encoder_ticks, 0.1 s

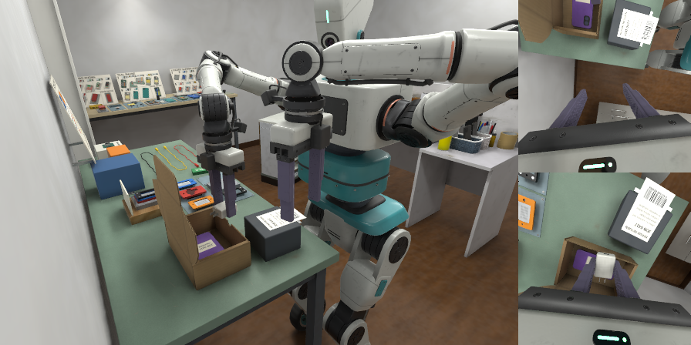R joints 115 8 -112 83 -63 76 -124, 464 4 126, 0 2 -100, -20 98 1, 39. L joints 138 48 -119 108 -59 89 -22, 407 235 226, 0 0 -100, -96 -28 -1, 84. Torso joints 348. Base. Camera 740 620 519, -48 -78 -41, -84 54 -4
3353,2135,778,2993,1336,2910,635,39,3614,2593,690,3277,1374,3063,1800,84,348,0,0,2048

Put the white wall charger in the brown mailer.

3326,2052,764,2846,1358,2932,674,29,3614,2593,690,3276,1375,3063,1800,84,347,0,0,2048
